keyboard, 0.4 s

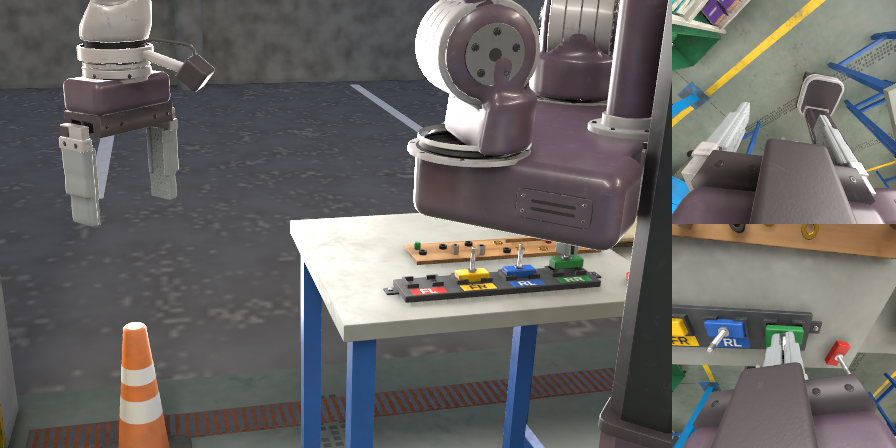R 420 502 1337, 4 100 -5, 89 -1 46, 7. L -207 242 768, 0 100 0, 53 0 85, 94. Base. Camera 562, 0 33 94, 100 -1 0

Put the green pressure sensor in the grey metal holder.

R> a2 f4 w3 k1 j1 x7 L> d1
